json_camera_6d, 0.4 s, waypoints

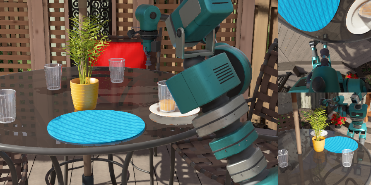R 34 -102 1702, 0 96 27, 53 -23 82, 40. Camera 1370, 0 -96 -27
{"arm": {"position": [0.034, -0.102, 1.702], "rotation": [-0.849, -0.146, 0.508, 0.528, -0.227, 0.818], "gripper": 0.040}}

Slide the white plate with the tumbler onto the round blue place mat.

{"arm": {"position": [0.045, -0.099, 1.715], "rotation": [-0.810, -0.162, 0.563, 0.586, -0.216, 0.781], "gripper": 0.040}}
